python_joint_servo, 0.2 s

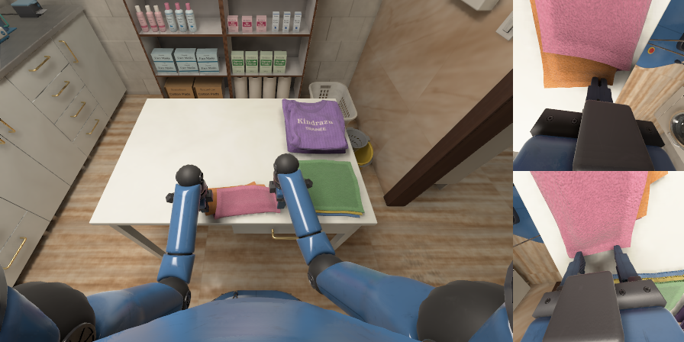R joints -16 14 92 0 -106 -78, 502 -94 818, 0 0 -100, 100 7 0, 56. L joints -2 5 104 0 -109 -83, 461 198 819, 1 0 -100, -100 -9 -1, 4. Torso joints 667. Base. Head 0 55. Camera 101 -1 1582, 57 0 -82, 0 -100 0
right.servo_j([-0.280, 0.247, 1.605, 0.004, -1.852, -1.356])
right.gripper.move(0.056)
left.servo_j([-0.042, 0.086, 1.820, 0.005, -1.897, -1.440])
left.gripper.move(0.004)
torso.move(0.667)
base.move(0.000, 0.000, 0.000)
head.move(-0.002, 0.960)

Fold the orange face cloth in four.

right.servo_j([-0.281, 0.246, 1.604, 0.001, -1.849, -1.357])
left.servo_j([-0.016, 0.086, 1.817, 0.002, -1.897, -1.466])
left.gripper.move(0.007)
